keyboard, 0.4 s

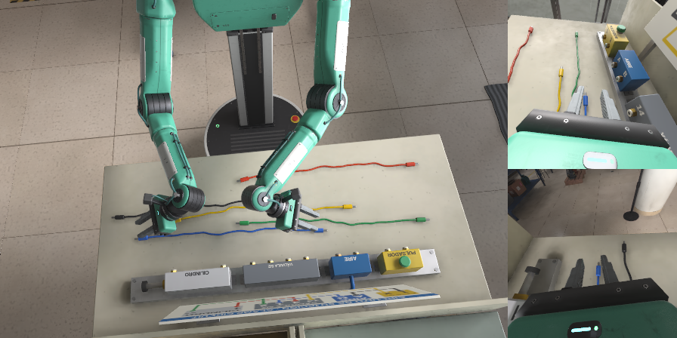R -394 1217 376, -79 57 -24, -28 1 96, 33. L 129 1216 390, 80 58 -15, -18 -1 -98, 33. Base. Camera 1326, -4 91 42, 100 4 0

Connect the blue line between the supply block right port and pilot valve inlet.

R> a2 f14 x3 L> d3 f15 w1 e1 x3
